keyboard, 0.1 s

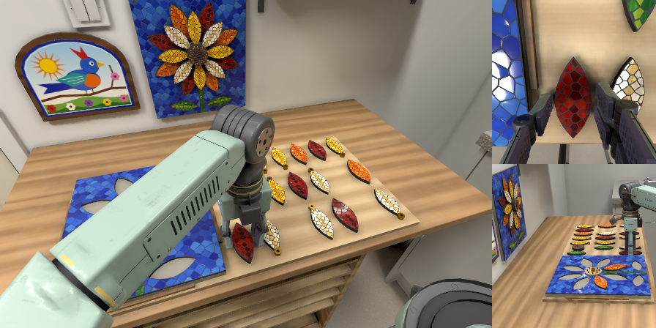R -3 449 305, 0 100 0, 95 0 30, 47. Base. Camera 485, 0 65 76, 100 -1 0

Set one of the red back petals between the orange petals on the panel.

> x13
